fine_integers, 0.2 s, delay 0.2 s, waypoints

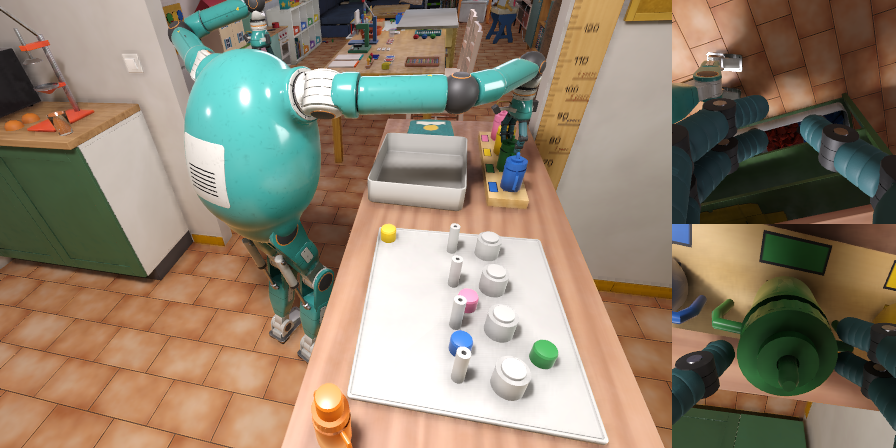R 499 -594 944, 3 -1 -100, 77 64 2, 61, tips 0 -39 145, 12 39 147, -12 38 147. L 333 329 1097, -1 0 -100, 100 8 -1, 19, tips 0 19 145, 12 -17 147, -12 -17 147. Base. Camera -654 -853 1475, 59 53 -61, 63 -78 -6
49930,-59350,94444,13263,28173,110,6071,0,-3910,14538,1151,3930,14657,-1152,3812,14666,33273,32867,109732,-21208,-23086,176,1881,0,1869,14539,1152,-1724,14674,-1152,-1719,14674,0,0,0

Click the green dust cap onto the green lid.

49937,-59362,95240,13270,28166,105,6403,0,-4087,14536,1151,4037,14654,-1152,3957,14665,33338,32771,109625,-21339,-23160,273,1843,0,1878,14536,1152,-1734,14669,-1152,-1641,14675,8,44,7
